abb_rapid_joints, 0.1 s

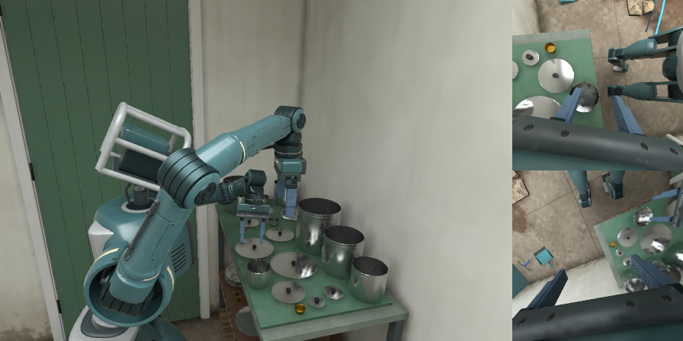R joints 154 14 -124 73 -30 101 -135, 407 -89 1224, 0 0 -100, 0 100 0, 110. L joints 72 49 -48 123 -73 99 -26, 344 133 994, -8 -39 -92, -98 19 1, 54. Torso joints 315. Base. Camera 257 -815 1536, 10 95 -30, 100 -10 2
T_ROB_R: MoveAbsJ [153.8,14.2,-124.0,73.1,-29.9,101.1,-134.7], vmax, fine, tool0;
T_ROB_R: g_MoveTo 110.0;
T_ROB_L: MoveAbsJ [71.8,49.0,-48.4,123.2,-73.1,99.0,-25.9], vmax, fine, tool0;
T_ROB_L: g_MoveTo 54.4;
Set_torso [314.8];
Set_base [0.0,0.0,0.0];

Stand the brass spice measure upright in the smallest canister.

T_ROB_L: MoveAbsJ [74.0,39.4,-56.1,117.2,-83.2,100.5,-22.2], vmax, fine, tool0;
T_ROB_L: g_MoveTo 16.4;
Set_base [-0.1,0.0,0.0];
